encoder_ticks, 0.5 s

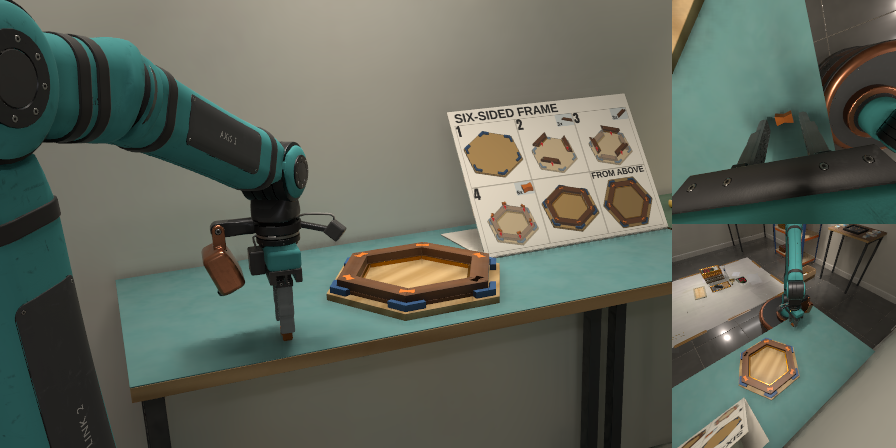R joints 25 -12 125 0 67 -123, 465 -190 32, 0 0 -100, -99 -12 0, 41. Camera -580 -197 455, 96 -7 -26, -9 -99 -6
2336,1914,3470,2052,2805,654,41

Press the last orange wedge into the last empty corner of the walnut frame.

2337,1918,3480,2052,2793,652,35
